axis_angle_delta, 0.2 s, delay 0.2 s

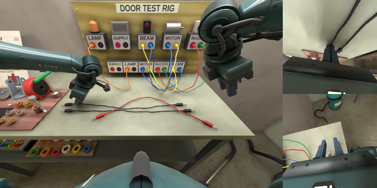R 356 -273 152, 0 -58 -82, -100 1 -1, 24. L 431 294 20, -3 57 -82, -100 -4 1, 2. Base. Head 0 40. Camera 114 0 334, 77 0 -64, 0 -100 0

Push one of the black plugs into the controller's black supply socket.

right position: 0.0 0.0 0.0
left position: 0.6 0.0 -0.4; rotation: 0.01 -0.41 -0.91 0.8; gripper: 2.2
head: -0.1 0.0
